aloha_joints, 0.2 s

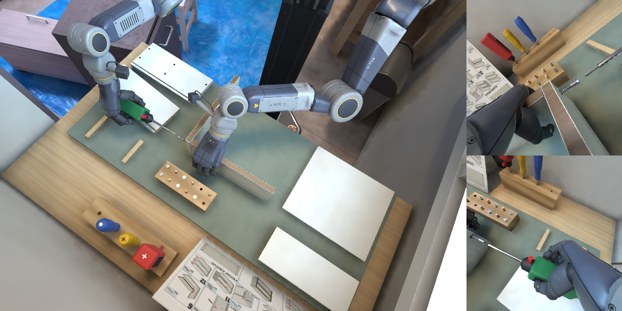R joints 65 44 -57 78 52 -89 12, 476 -336 114, -35 38 -86, 90 -12 -42, 36, tips 15 21 124, 21 72 126, 4 72 125, -13 72 122, -28 71 109. L joints -12 40 -51 67 4 -72 51, 519 -93 64, -4 1 -100, -98 17 5, 29, tips 15 -22 124, 21 -66 125, 4 -65 125, -13 -66 122, -28 -68 109. Torso joints 681. Base. Camera 762 39 840, -35 -7 -93, -38 92 7
[-0.207, 0.706, -0.891, 1.173, 0.064, -1.263, 0.889, 0.30, 0.015, -0.022, 0.124, 0.021, -0.066, 0.125, 0.004, -0.065, 0.125, -0.013, -0.066, 0.122, -0.028, -0.068, 0.109, 1.132, 0.771, -0.998, 1.368, 0.916, -1.557, 0.207, 0.38, 0.015, 0.021, 0.124, 0.021, 0.072, 0.126, 0.004, 0.072, 0.125, -0.013, 0.072, 0.122, -0.028, 0.071, 0.109, 0.681, 0.000, 0.000, 0.000]

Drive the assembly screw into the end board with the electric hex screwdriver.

[-0.206, 0.703, -0.891, 1.171, 0.066, -1.258, 0.891, 0.25, 0.015, -0.021, 0.124, 0.021, -0.061, 0.125, 0.004, -0.060, 0.125, -0.013, -0.061, 0.122, -0.028, -0.063, 0.109, 1.131, 0.773, -0.998, 1.368, 0.917, -1.559, 0.208, 0.22, 0.016, 0.049, 0.115, 0.020, 0.055, 0.121, 0.005, 0.066, 0.124, -0.013, 0.068, 0.121, -0.026, 0.070, 0.109, 0.681, 0.000, 0.000, 0.000]
